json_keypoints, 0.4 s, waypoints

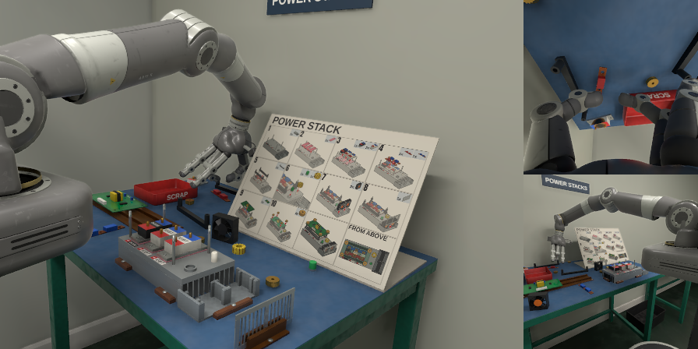R 802 163 64, -1 27 -96, -94 32 10, 24, tips 0 -25 158, 30 119 162, 0 23 160, -30 124 158. Base. Camera -209 -564 391, 84 49 -24, 52 -85 6
{"arm": {"points": [803.1, 130.5, 179.1, 822.2, 155.7, 61.2, 780.8, 170.0, 65.8], "thumb": [0.0, -24.7, 158.1], "index": [30.3, 118.7, 162.2], "middle": [0.0, 22.6, 160.3], "ring": [-30.3, 123.5, 158.1]}, "base": [0.0, 0.0, 0.000]}

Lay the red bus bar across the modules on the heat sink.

{"arm": {"points": [818.0, 136.9, 145.4, 838.7, 163.5, 28.1, 796.1, 174.4, 31.4], "thumb": [0.0, -24.1, 157.3], "index": [30.3, 124.0, 157.9], "middle": [0.0, 22.9, 160.4], "ring": [-30.3, 124.2, 156.5]}, "base": [-0.3, 0.0, 0.000]}
